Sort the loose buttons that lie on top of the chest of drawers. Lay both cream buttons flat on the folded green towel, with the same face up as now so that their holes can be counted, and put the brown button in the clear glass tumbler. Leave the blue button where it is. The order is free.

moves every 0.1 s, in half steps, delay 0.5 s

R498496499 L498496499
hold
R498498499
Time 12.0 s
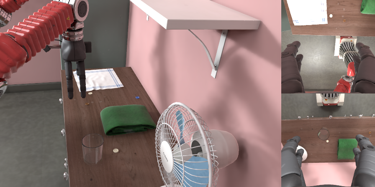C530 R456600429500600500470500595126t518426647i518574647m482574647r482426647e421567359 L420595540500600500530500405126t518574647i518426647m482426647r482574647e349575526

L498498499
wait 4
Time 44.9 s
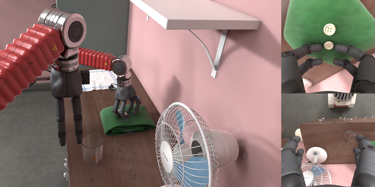C530 R463599379500600500470500595126t518426647i518574647m482574647r482426647e422575317 L500664479518597486561500579026t518521631i518479630m482479631r482521630e408608501

L423426484t500510501i500489501m500490501r500511501
L412432480t500511505i500489505m500489505r500511505
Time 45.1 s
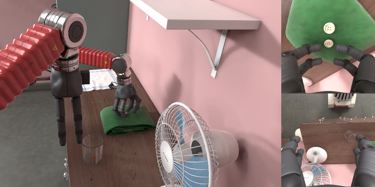C530 R463599379500600500470500595126t518426647i518574647m482574647r482426647e422575317 L500660478518597485561500579026t518521631i518479630m482479631r482521631e408606500

L408436479i500492505r500508505
L406440478e431446530
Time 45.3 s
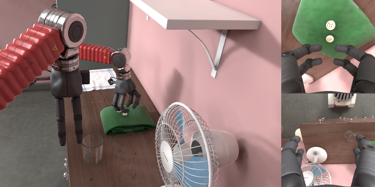C530 R463599378500600500470500595126t518426647i518574647m482574647r482426647e422575317 L497653477518597486561500579028t518522631i518478630m482478631r482522631e405601501

L408444479
L412444480
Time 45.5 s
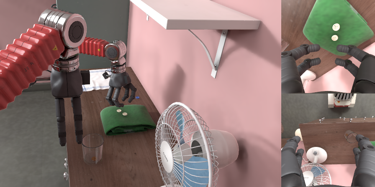C530 R463599379500600500470500595126t518426647i518574647m482574647r482426647e422575317 L492647477519597486561500579037t518527631i518474630m482474631r482526631e403598503

L426452482
L444462486
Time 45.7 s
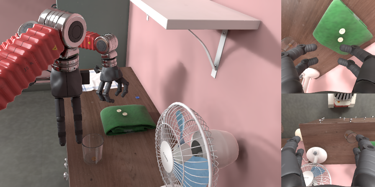C530 R463599379500600500470500595126t518426647i518574647m482574647r482426647e422575317 L480639474519597486561499579053t518535635i518466634m482466635r482534635e392589510

L467480492
hold
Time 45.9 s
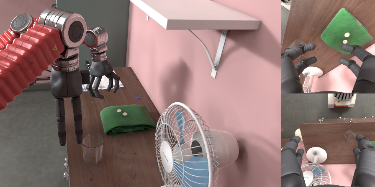C530 R463599379500600500470500595126t518426647i518574647m482574647r482426647e422575317 L470633472519597486561499579056t518536636i518464635m482465636r482536636e384583513

L498496499
hold
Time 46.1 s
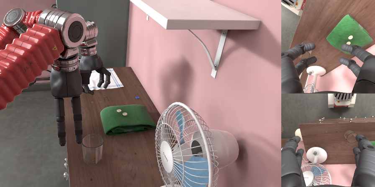C530 R463599379500600500470500595126t518426647i518574647m482574647r482426647e422575317 L464629470519597486561499579055t518536636i518464635m482465636r482536636e380581514

hold
hold
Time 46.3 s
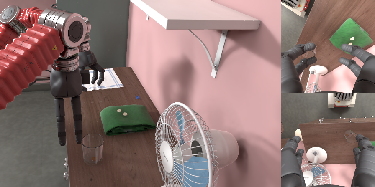C530 R463599379500600500470500595126t518426647i518574647m482574647r482426647e422575317 L458626469519597486561500579056t518536636i518464635m482465636r482536636e376579515

hold
hold
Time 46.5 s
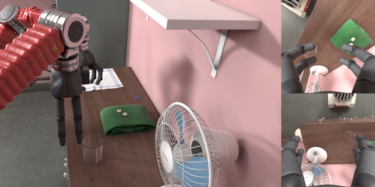C530 R463599379500600500470500595126t518426647i518574647m482574647r482426647e422575317 L458626469518597486561500579056t518536636i518464635m482465636r482536636e375579516

hold
hold
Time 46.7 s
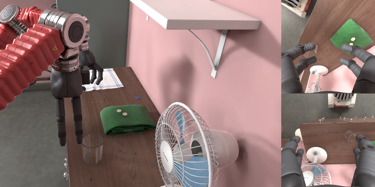C530 R463599379500600500470500595126t518426647i518574647m482574647r482426647e422575317 L458625469518597486561500579056t518536636i518464635m482465636r482536636e375579516

hold
hold
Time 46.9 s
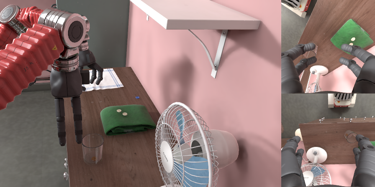C530 R463599379500600500470500595126t518426647i518574647m482574647r482426647e422575317 L458625469518597486561500579056t518536636i518464635m482465636r482536636e375579516

hold
hold
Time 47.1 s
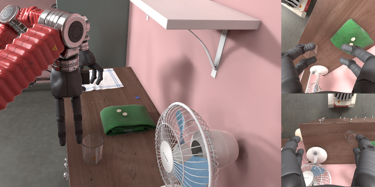C530 R463599379500600500470500595126t518426647i518574647m482574647r482426647e422575317 L458625469518597486561500579056t518536636i518464635m482465636r482536636e375579516

hold
hold
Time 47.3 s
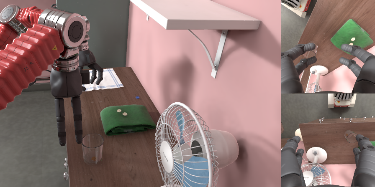C530 R463599379500600500470500595126t518426647i518574647m482574647r482426647e422575317 L458625469518597486561500579056t518536636i518464635m482465636r482536636e375579516

done
